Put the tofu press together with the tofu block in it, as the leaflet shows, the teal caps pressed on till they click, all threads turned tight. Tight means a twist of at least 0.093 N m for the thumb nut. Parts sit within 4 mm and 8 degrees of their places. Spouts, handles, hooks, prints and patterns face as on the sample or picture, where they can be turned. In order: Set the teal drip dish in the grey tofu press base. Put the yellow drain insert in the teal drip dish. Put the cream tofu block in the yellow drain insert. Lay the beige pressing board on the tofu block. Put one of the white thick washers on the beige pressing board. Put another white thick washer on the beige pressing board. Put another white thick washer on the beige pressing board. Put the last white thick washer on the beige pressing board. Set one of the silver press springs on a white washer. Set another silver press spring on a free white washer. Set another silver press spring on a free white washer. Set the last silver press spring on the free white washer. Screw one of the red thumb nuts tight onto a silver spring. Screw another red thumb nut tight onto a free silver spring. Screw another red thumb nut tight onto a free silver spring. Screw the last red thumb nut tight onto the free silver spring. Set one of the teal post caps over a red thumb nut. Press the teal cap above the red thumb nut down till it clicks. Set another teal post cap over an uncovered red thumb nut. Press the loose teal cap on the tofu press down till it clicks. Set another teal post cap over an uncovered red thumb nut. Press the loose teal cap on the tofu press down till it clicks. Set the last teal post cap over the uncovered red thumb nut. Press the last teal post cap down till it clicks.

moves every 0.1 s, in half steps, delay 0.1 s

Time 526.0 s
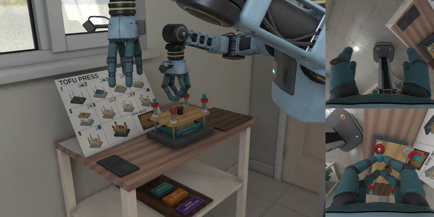C518 R511578515501600501420500560011t518487631i519514631m481507630r481495631e572542555 L478539423500600500511500599112t519566631i519434631m481434631r481566631e519496359

hold
hold
hold
R499502494
R496504487
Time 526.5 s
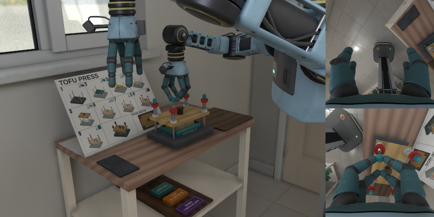C518 R511579515501600501420500560011t518487631i519514631m481507630r481495631e573542555 L478539423500600500511500599112t519566631i519434631m481434631r481566631e519496359

R494508487
R497510492
R499512494
R503512496
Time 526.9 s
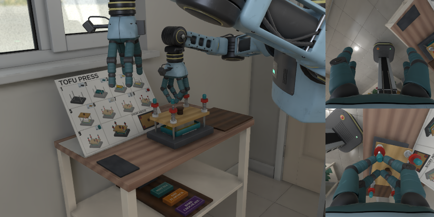C518 R510580513501600501420500560011t518487631i519514631m481507630r481495631e571543555 L478539423500600500511500599112t519566631i519434631m481434631r481566631e519496359

R502512498
R502512498
R502512498
R502512498
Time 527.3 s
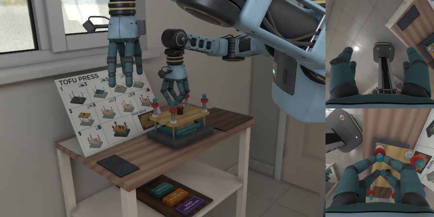C518 R510582513501600501420500560011t518487631i519514631m481507630r481495631e572543555 L478539423500600500511500599112t519566631i519434631m481434631r481566631e519496359

hold
R502504498t500504499i500494498m500495498r500506498
Rt500501499i500498499m500498499r500502499
Rt500499500i500501500m500501500r500499500
